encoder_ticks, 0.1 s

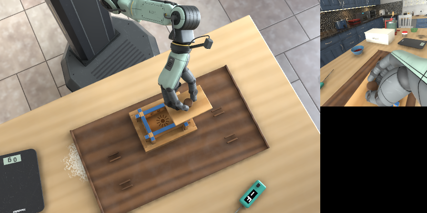R joints -5 8 120 -44 -92 100, 619 -103 176, 67 -7 -74, -11 -99 -1, 22, tips 19 36 149, 31 76 150, 8 79 149, -13 52 67. Torso joints 748. Base. Camera 783 -400 1315, -18 19 -96, 72 69 0
1987,2136,3414,1549,996,3187,22,19,36,149,31,76,150,8,79,149,-13,52,67,748,0,0,2048

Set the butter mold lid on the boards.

2066,2102,3455,1591,1028,3140,7,20,47,145,30,70,148,8,75,148,-13,51,67,748,0,0,2048
